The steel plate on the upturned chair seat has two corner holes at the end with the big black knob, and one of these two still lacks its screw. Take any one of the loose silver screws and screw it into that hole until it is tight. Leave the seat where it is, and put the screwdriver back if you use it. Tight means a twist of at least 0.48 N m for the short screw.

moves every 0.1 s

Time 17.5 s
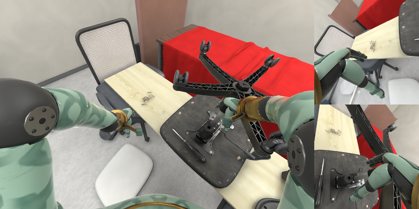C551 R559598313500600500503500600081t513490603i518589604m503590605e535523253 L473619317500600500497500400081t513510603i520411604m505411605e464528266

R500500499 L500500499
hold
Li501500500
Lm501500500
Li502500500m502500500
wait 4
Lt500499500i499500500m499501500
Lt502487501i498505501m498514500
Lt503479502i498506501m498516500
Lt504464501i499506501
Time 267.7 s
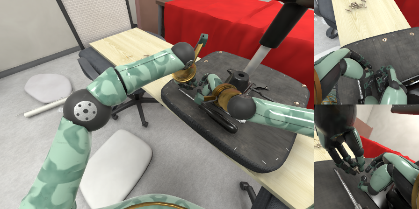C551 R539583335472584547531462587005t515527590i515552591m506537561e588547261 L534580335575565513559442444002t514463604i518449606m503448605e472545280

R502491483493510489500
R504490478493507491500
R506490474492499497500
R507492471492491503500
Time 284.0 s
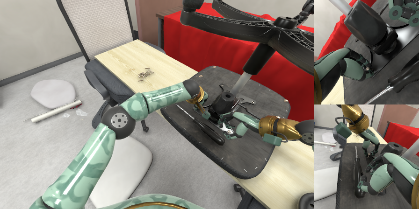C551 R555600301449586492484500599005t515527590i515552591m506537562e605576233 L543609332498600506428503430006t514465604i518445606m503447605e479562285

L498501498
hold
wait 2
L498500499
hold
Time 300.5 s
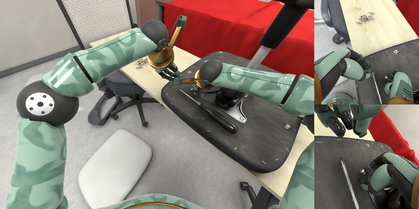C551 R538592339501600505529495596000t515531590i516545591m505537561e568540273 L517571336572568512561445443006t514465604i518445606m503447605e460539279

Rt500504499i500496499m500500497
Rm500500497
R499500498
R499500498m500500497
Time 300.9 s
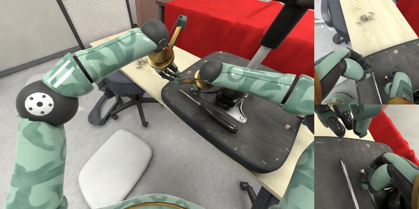C551 R538592339501600505529495596000t515532590i516545592m505537558e568540272 L517571336572568512561445443006t514465604i518445606m503447605e460539279

R499498498t501502499i501496498
R499497498m500500497
R500495499t501503499i501496498
R500494500
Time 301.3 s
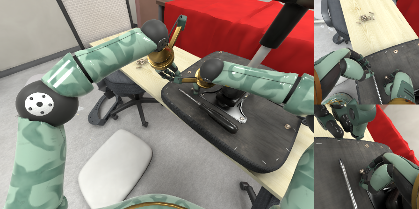C551 R538590339501600505529495596000t515532590i516545592m505537554e568540272 L517571336572568512561445443006t514465604i518445606m503447605e460539278

R499495499
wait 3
Lt500499500i500498500m500498500
hold
hold
Lt500499500i500498500m500498500
hold
Li500498500m500498500
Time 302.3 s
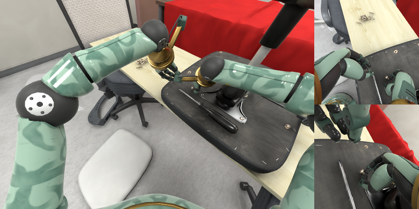C551 R538590339501600505529495596000t515532590i516545592m505537554e568540272 L517571336572568512561445443008t514464604i518442606m503444605e460539278

Lm500498500
Li500498500m500498500
Lm500498500
Li500498500m500498500
Lm500498500
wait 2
R500498498502499502500
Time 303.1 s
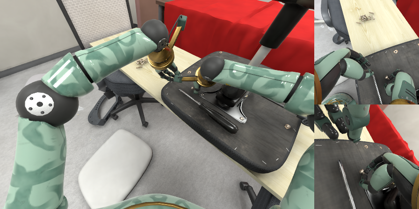C551 R538589339501600505529495596000t515532590i516545592m505537554e568540272 L517571336572568512561445443011t514464604i518439606m503440605e460539278

R500497498505499504500
R500496497507499506500
R500496497509498507500
R500496497510498508500 L502501498
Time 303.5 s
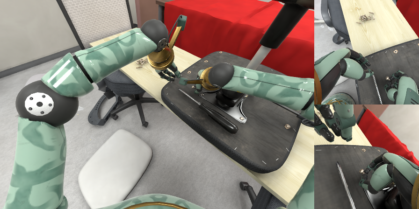C551 R538588339491598517527486595000t515532590i516545592m505537554e573539269 L518571336572568512561445443011t514464604i518439606m503440605e460539279

R500497497510498508500 L506503498500500499500
R500498497510497508500 L510505498
R500499496509497508500 L513506497500499499500
R500499496509498508500 L514506497500499498500
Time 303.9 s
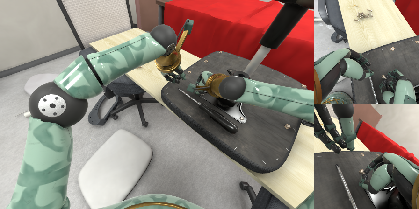C551 R538587338478593530526476593000t515532590i516545592m505537554e580542265 L523573335573567513561444444011t514464604i518439606m503440605e463540279

R499499496510498508500 L513507497
R498499497510498508500 L513507498500500498500
R499499497509498508500 L513506498500499498500
R499499497508498506500 L511505497
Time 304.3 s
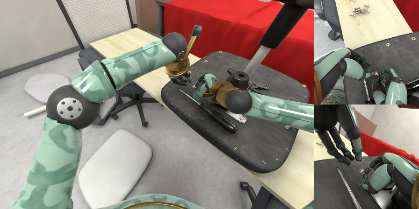C551 R537586337466584542527466590000t515532590i516545592m505537554e587546262 L529576335574566513560443444011t514464604i518439606m503440605e468542279

R499499497507499505500 L508504497500500499500
R499499498505499504500 L505503498
R499500498503499502500 L502502499500500499500
hold
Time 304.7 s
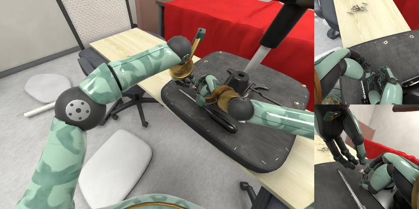C551 R537586337462579547527461588000t515532590i516545592m505537554e590550261 L531577335575565513559442444011t514464604i518439606m503440605e470543279

Ri501495497m500501499
hold
hold
L500502498500500498500
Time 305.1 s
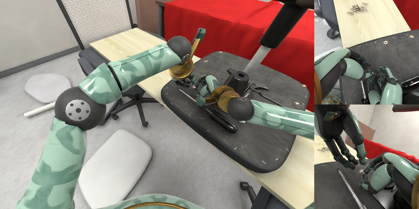C551 R537586337462580547527461588000t515532590i517544592m505538553e590550261 L532577335575564513559442444011t514464604i518439606m503440605e470543279

L501504497499500497500
L502506497499500496500
L503506498500500496500
L502504499500500498500
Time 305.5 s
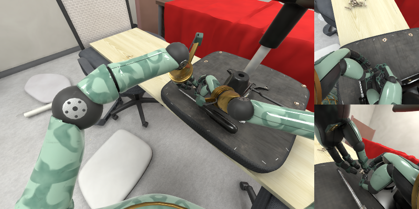C551 R537586337462580547527461588000t515532590i517544592m505538553e590550261 L533579334579561512556438445011t514464604i518439606m503440605e468543280

L501503499
L501502498
hold
hold
hold
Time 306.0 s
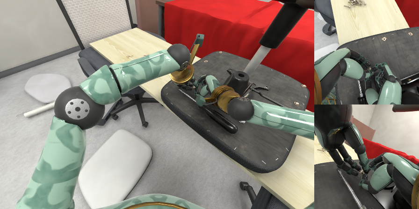C551 R537586337462580547527461588000t515532590i517544592m505538553e590550261 L534580334579560512556438445011t514464604i518439606m503440605e469544280

L498501499501500499500
L499502499
L500502499501499499500
L502503499501499499500
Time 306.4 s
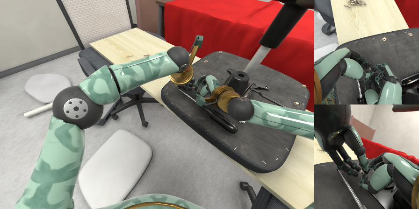C551 R537586337462580547527461588000t515532590i517544592m505538553e590550261 L534580334579559514556438445011t514464604i518439606m503440605e468544280

L503502499501500499500
L502502499
hold
L498501500
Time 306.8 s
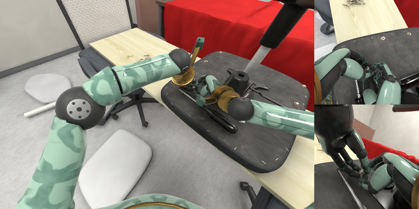C551 R537586337462580547527461588000t515532590i517544592m505538553e590550261 L535581335580559514555438444011t514464604i518439606m503440605e469544280

hold
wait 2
L499500498
L500501498
hold
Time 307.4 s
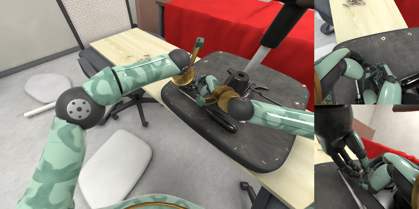C551 R537586337462580547527461588000t515532590i517544592m505538553e590550261 L535581335580559514555438444011t514464604i518439606m503440605e469544280

hold
hold
Li500502500m500502500
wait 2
Li500502500m500502500
Li500502500
Lm500502500
Li500502500
Li500502500m500502500
Li500502500
Li500503500
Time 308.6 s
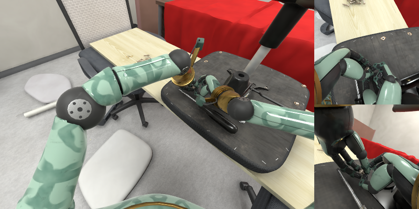C551 R537586337462580547527461588000t515532590i517544592m505538553e590550261 L535582335580559514555438444006t514464604i518445606m503445605e469544280

Lm500502501
hold
Lm500502500
Lm500503500
Lm500503499
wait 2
Ri500496498
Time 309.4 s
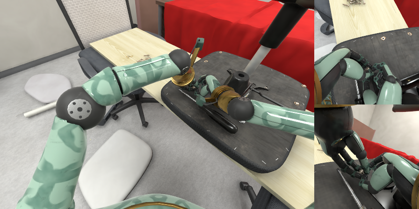C551 R537586337462580547527461588000t515532590i517544592m505538553e590550261 L535582335580559514555438444004t514464604i518446606m503448606e469544280

Rt501501500i500499499
Rt500499500i500501500
Rt500498500i500502500
Rt500496500i500503500
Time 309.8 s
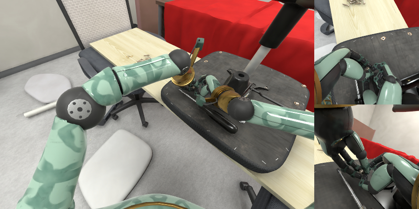C551 R537586337462580547527461588000t515531590i516545592m505538553e590550261 L535582335580559514555438444004t514464604i518446606m503448606e469544280

Rt500495501i500504500
Rt500495501i500504500
Rt500495500i500504500
Rt500496500i500503500
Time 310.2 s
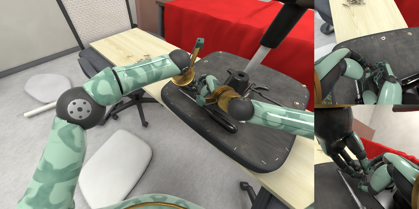C551 R537586337462580547527461588005t515526590i516550591m505538553e590550261 L535582335580559514555438444004t514464604i518446606m503448606e469544280

Rt500496500
hold
Rt501498501i500499500
hold
Rt501500501
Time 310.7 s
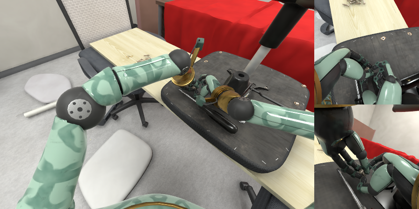C551 R537586337462580547527461588008t515524590i516551591m505538553e590550261 L535582335580559514555438444004t514464604i518446606m503448606e469544280

hold
hold
Rt500500501 L497499498
Rt500501501 L496498498
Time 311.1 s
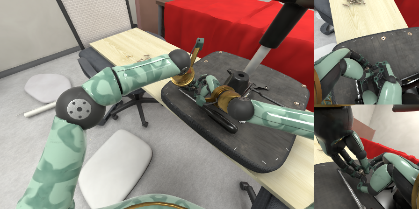C551 R537586337462580547527461588007t515524590i516550591m505538553e590550261 L535581335580559514555438444004t514464604i518446606m503448606e469544280

L495497498
Rt500501500 L494497498
R501498498t500502499i499502500m500499503 L495498498e497504503
R503496496499501498500m500499506
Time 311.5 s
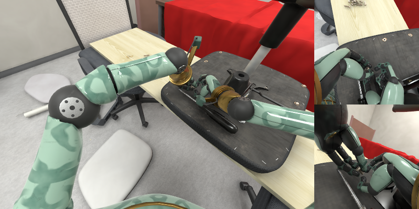C551 R537585337462580547527461588006t515525591i516550591m505537554e590550261 L533580334580559514555438444003t514464604i518446606m503449605e467543280

R503495495498503496500m500499506
R502495494497506495500i499501500m500500505
R501494491496508492500m500500504 L499500499
R501492488496510490500
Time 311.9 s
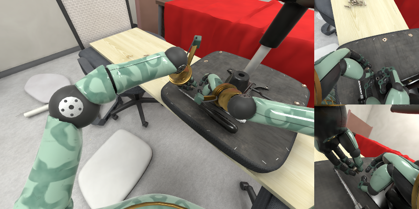C551 R539583334472584546531463587005t515527590i515552591m505536560e587545260 L533580334580559514555438444003t514464604i518446606m503449605e467544281

R502491483494510489500
R504490479492507490500
R506491475492499496500
R507492472492492503500
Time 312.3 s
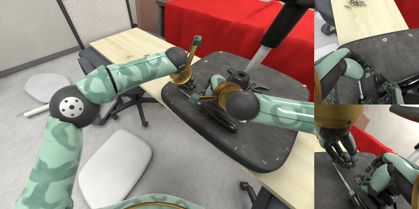C551 R541580327487591540535466587005t515527590i515552592m505536562e585539255 L533580334580559514555438444003t514464604i518446606m503449605e467544281

R507493472492488507500e529521477
R506494472493486508500e530530481
R507495474493486508500e525532484
R508495476493487507500e520531486
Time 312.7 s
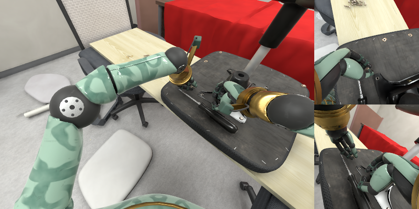C551 R544577314472592527521479595005t515527590i515552592m505536562e597550246 L533580334580559514555438444003t514464604i518446606m503449605e467544281

R510496478493487507500
R512498481492486507500
R514500485492486508500
R515502489493487508500
